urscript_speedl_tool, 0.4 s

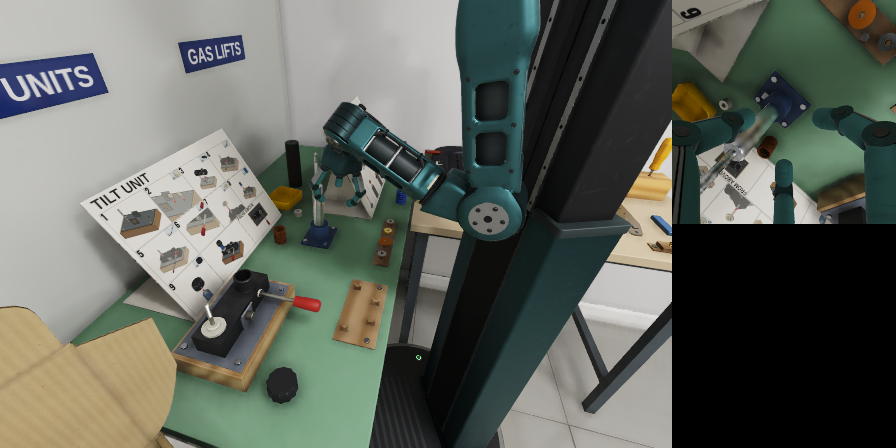R -2 364 660, -12 95 28, -13 27 -96, 60, tips 0 -39 152, 33 19 153, -33 19 153. Base. Camera 529, -1 57 82, 100 1 0

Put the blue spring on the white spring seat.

speedl(in_tool([0.163, -0.189, 0.097, 0.33, 0.18, 0.31]), a=5)
rq_move(152)
set_thumb([0.000, 0.000, 0.000])
set_index([0.000, 0.000, 0.000])
set_middle([0.000, 0.000, 0.000])
set_base([0.000, 0.000, 0.000])
